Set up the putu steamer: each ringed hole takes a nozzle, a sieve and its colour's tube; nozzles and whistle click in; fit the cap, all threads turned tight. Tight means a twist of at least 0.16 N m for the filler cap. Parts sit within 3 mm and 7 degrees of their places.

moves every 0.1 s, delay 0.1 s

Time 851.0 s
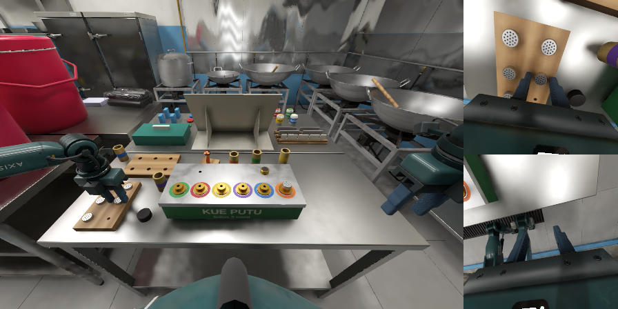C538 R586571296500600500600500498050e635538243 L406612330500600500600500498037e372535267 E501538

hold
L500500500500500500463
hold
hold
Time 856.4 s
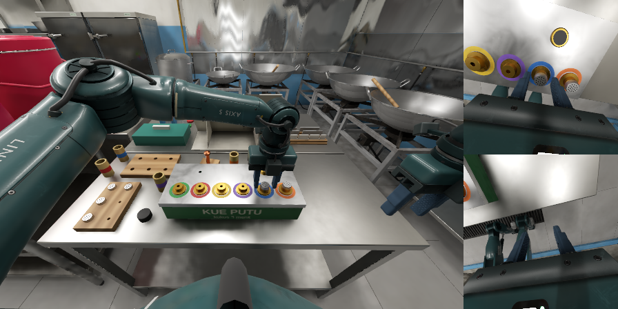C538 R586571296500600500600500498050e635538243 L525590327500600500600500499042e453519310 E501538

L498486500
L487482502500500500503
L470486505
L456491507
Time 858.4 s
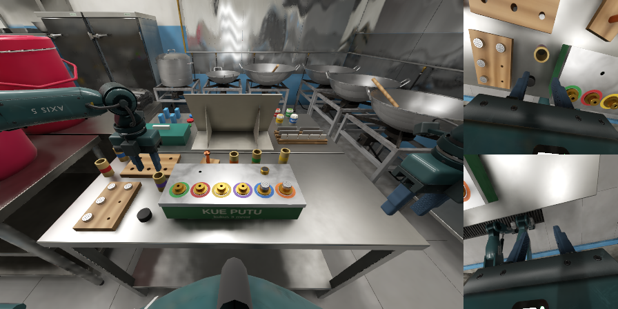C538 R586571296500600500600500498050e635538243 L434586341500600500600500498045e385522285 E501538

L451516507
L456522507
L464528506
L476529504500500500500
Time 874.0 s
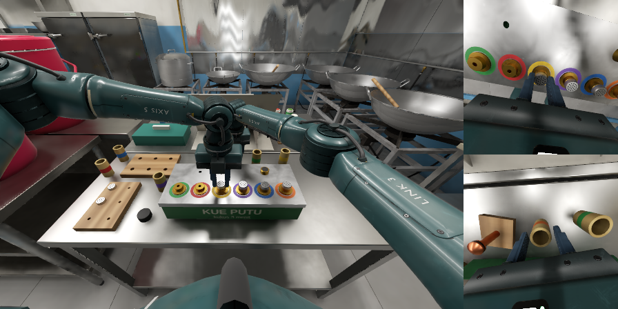C538 R503603380499599512599500516050e546544312 L493589328500600500600500498025e422516308 E501538

hold
hold
R500500501500500500460
R500500500500500500460
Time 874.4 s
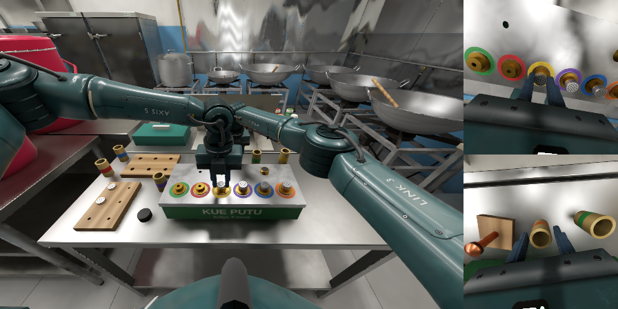C538 R503604381499599512599500516045e545544312 L493589328500600500600500498025e423517308 E501538

R500500500500500500460
R501500500500500500463
hold
hold
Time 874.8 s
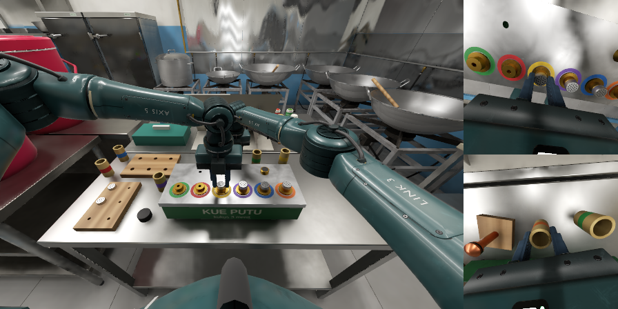C538 R503604380499599512599500516036e546544312 L493589328500600500600500498025e423517308 E501538

hold
L500502500500500500517
hold
L500502500
hold
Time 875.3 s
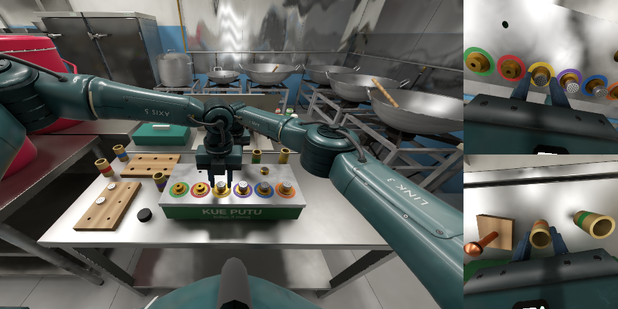C538 R503604380498599512599500516036e546544312 L493590328500600500600500498041e423517308 E501538

R500496501 L500495500
R500489501 L499485500
R500479499500501500500 L489478500500499500500
R501470497500502500500 L473478500500498500500
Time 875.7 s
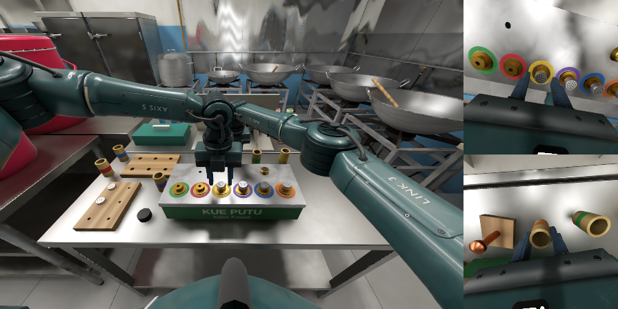C538 R503599380498599512599500515036e546542312 L491584328500600500600500499042e420515306 E501538

R504466494500502500500 L459485501500498500503e463493482
R509466488499502500500 L450494501500498500500e458498479
R514469482499503500500 L447501501500498500500e456505477
R518474476 L446505501500498500500e459510476
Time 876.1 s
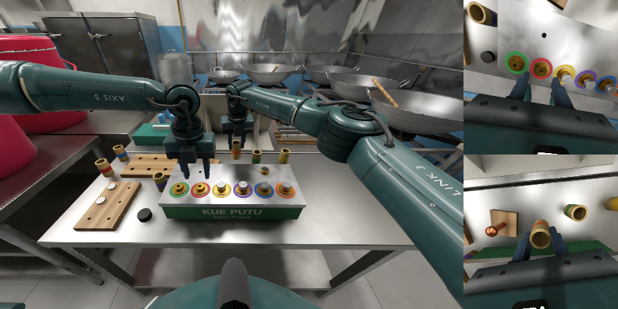C538 R506585375499599512599500511036e557533312 L470581328500600500600500502045e403514297 E501538

R520480472500502500500 L447508501499498500500e463511475
R521483471500503500500 L447509502500497501500
R522485470499503500500e539486490 L447510502500497501500
R522487469499502500500 L448511501500498501500
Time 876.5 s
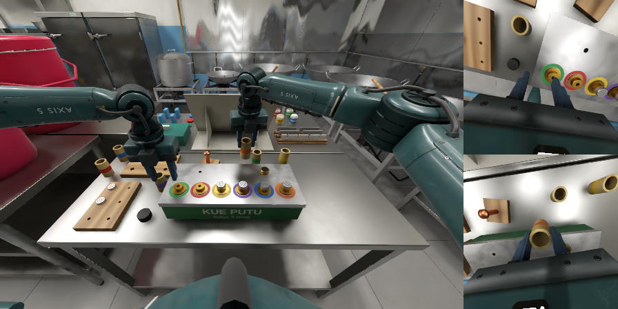C538 R515577363499599513600500508036e575527309 L447585329500600500600500506045e386520286 E501538

R522489469499502500500 L448511501500498500500
R522490469499502500500 L448512501500497500500
R523490468499503500500 L448513501500497501500
R523490468499503500500 L448513501500498501500e484512474
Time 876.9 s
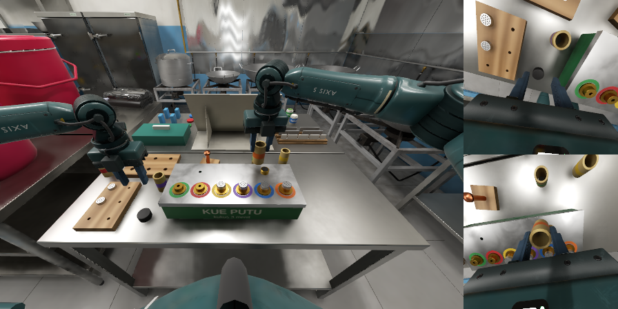C538 R525572349500599513600500505036e590524303 L424590330500600500600500510045e376527273 E501538

R523492468499502500500 L448514501500498500500e486511474
R523493468499502500500 L449515501500497500500
R523495469499503500500 L452516501
R521497471499503500500 L455517502500498501500
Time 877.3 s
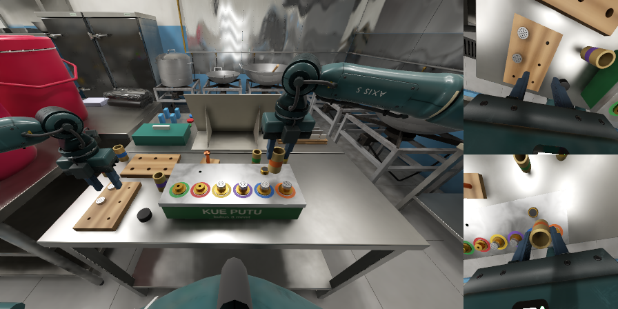C538 R535569335500599513600500501036e603523296 L402596330501600500599499513045e370533262 E501538

R517501477 L465518501500497501500
R511506485500502500500 L478518500
R506508492 L489514501500499500500
R502505497 L496507501
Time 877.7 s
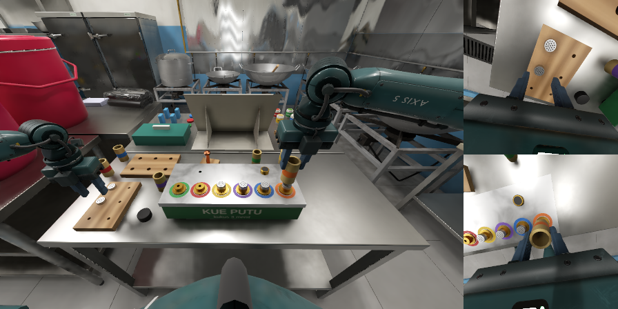C538 R540570328500599513600500498036e608524291 L392603330500600500599500515045e369535260 E501538

hold
hold
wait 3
L501499500
hold
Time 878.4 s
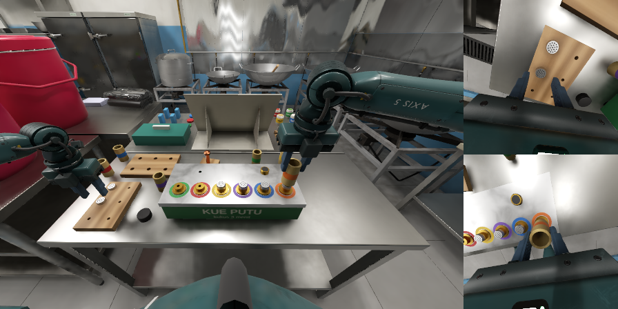C538 R540571328500599512600500498036e609524291 L391604330500600500599500516045e369536260 E501538

hold
hold
R500506500 L500506499
R500511500 L500512499
R501512500500497500500 L499515500
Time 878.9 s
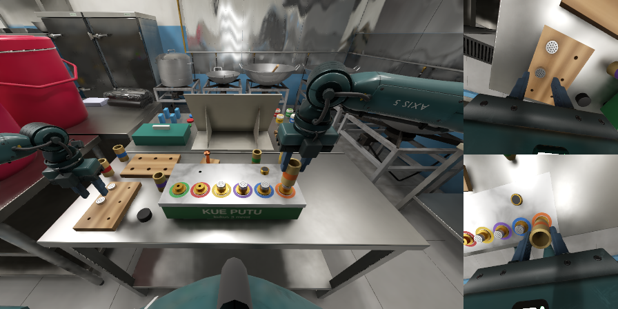C538 R540572328500599512600500498036e609525291 L391605330500600500599500516045e369536260 E501538

R501510500500494500500 L499514500500500500492
R500507500500489500500 L500512500
R499505500500484500500e501501499 L500509500
R499504500500481500500 L500505500
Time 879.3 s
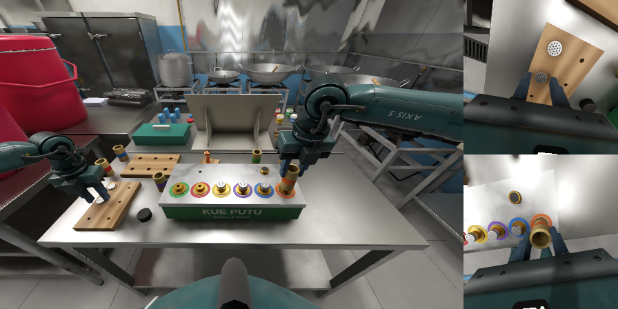C538 R540576328498599512599500511036e610527290 L391611330500600500599500516037e369537261 E501538

R500504500500481500500 L500503500500500500463
R500506500500483500500
R500508500500485500500
R500506500500491500500
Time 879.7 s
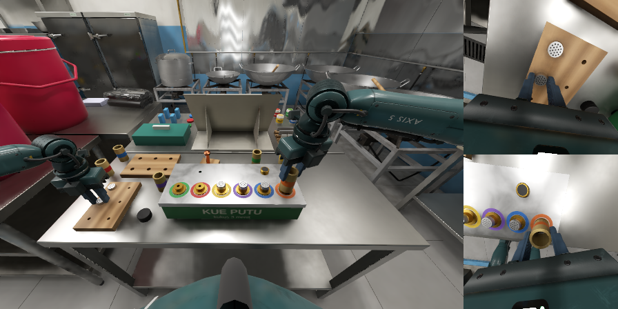C538 R540579328495599511593500537036e611529290 L391612330500600500599500516025e369537261 E501538

hold
hold
R500503500499500500514
hold
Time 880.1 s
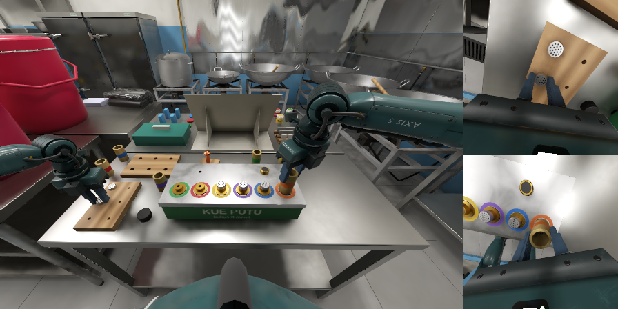C538 R540579328495599511591500542036e611529290 L391612330500600500599500516025e369537261 E501538

hold
hold
R500498500 L500498500
R500492500 L500490499
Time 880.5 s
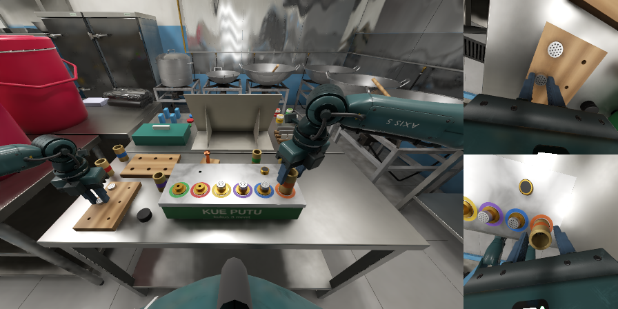C538 R540580328495599511591500542050e611530290 L391612330500600500599500516025e369537261 E501538

R500484501 L503480499
R502477505500503500500 L514473500500501500500e501490500
R504475512500507500508 L527470500500502500500e503488506
R507485524500508500500 L539472499500503501500
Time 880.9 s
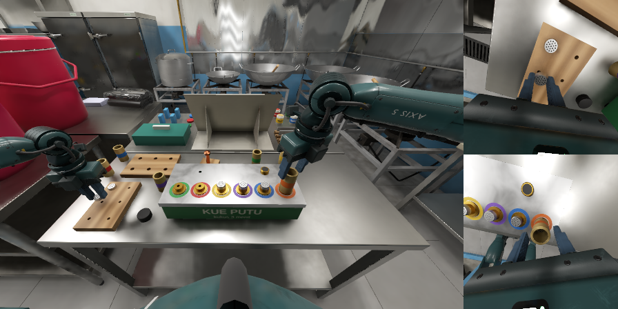C538 R541572330495599511592500539050e610526290 L395603330500600500599500515025e370534261 E501538

R510497533500508500500 L546477498
R511505537500508499500 L549480499500502500500
R511508538500508499500e490501509 L550481499500503499500
R511510537501508500500e489500509 L549481499499503499500
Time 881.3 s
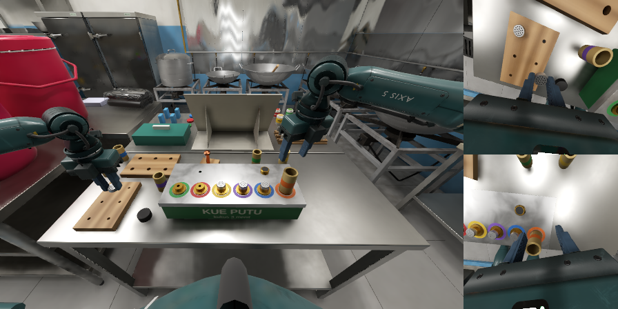C538 R544570342497599511596500529058e607526293 L413594330499600500599501512025e372530267 E501538

R511511537501508500500 L550481499499503500500
R511512537501508500500 L551482498500503500500e520482527
R511513537501508500500 L551483498500503499500e523481527
R511514536501508500500 L551484499500503499500e526482527
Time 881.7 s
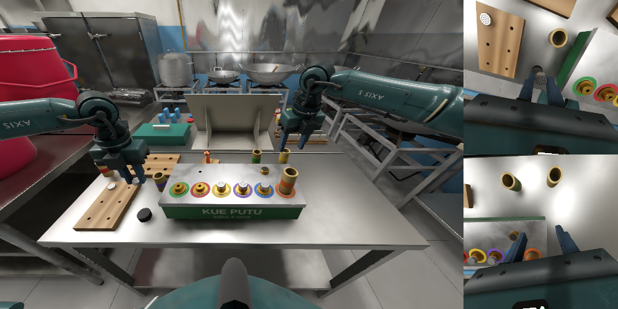C538 R550576360498599511599500515058e600528298 L437585329499600500600501507025e383521281 E501538

R511515536500508500500 L551486499500502500500e530484528
R511516536500508500500 L552488499500502500500e532485527
R510517535501508499500 L552491499500503499500e535487526
R509519531501507499500 L549498499500503499500e535491524
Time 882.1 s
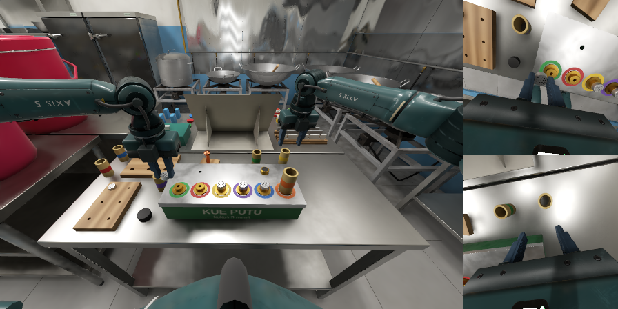C538 R555582376499599511600500503058e590532305 L460579328499600500600501503025e397514293 E501538

R508520526501507500500 L543505499500503500500e532495521
R505519517501507500500 L530511499
R502515509501506500500 L517514499500502499500
R500508503 L506510500
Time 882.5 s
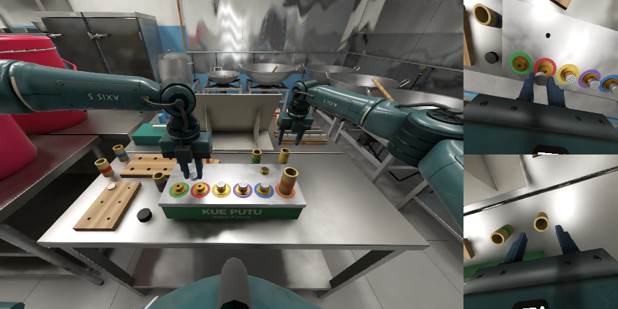C538 R558590385501599511600500493058e583536308 L476582327499600500600501499025e408514300 E501538

R500503501
hold
hold
hold
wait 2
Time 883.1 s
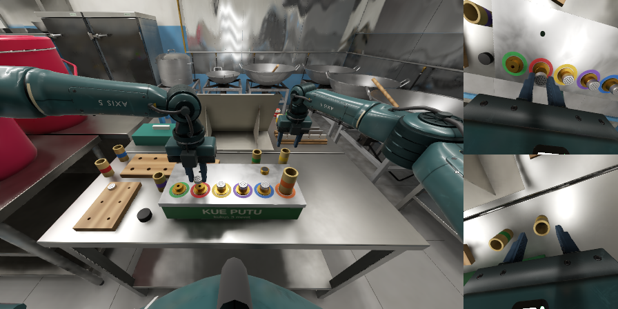C538 R558592386501599512600500491058e583537308 L477583328500600500600500499025e408514301 E501538

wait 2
R501508501 L500504500
R501517501 L500508500
R501521501 L500510500
R501520501500500500492 L500509500
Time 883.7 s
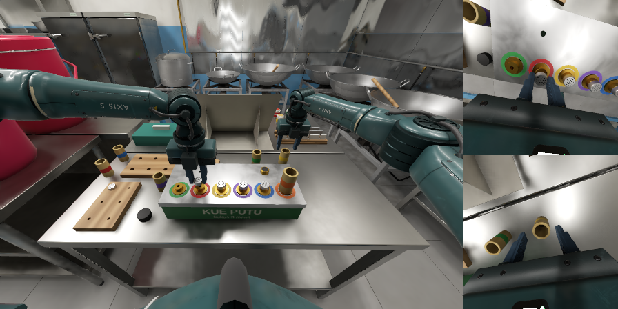C538 R558597386501599512600500491058e583539308 L477585328500600499600500499025e408515301 E501538

R500517500 L500507500
R500513500 L500507500
R500508500 L500506499
R500504499 L500504500
